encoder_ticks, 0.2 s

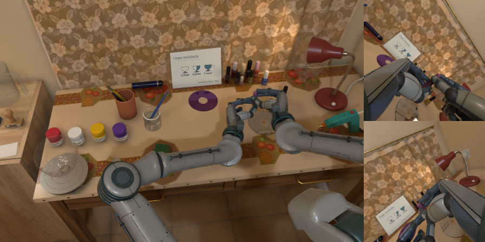R joints 166 10 28 119 33 45 14, 614 -34 952, 72 60 -34, 66 -74 9, 8, tips 12 35 122, 24 58 122, 6 58 123, -8 29 63, -17 31 56. L joints 120 41 60 118 -14 58 8, 615 -23 915, 53 -85 -1, -85 -53 2, 9, tips 18 -34 122, 25 -57 122, 7 -59 122, -8 -29 64, -17 -31 57. Torso joints 543. Camera -84 227 1654, 65 -1 -76, -4 -100 -2
3935,2158,2370,3401,2420,2565,2206,8,12,35,122,24,58,122,6,58,123,-8,29,63,-17,31,56,3408,2509,2736,3390,1891,2712,2138,9,18,-34,122,25,-57,122,7,-59,122,-8,-29,64,-17,-31,57,543

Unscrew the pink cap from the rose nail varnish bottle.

3937,2159,2370,3399,2422,2564,2204,0,15,48,117,23,55,121,6,50,120,-9,29,62,-16,31,57,3405,2508,2733,3391,1890,2712,2137,0,20,-64,107,21,-42,117,5,-45,115,-8,-29,63,-16,-30,58,543
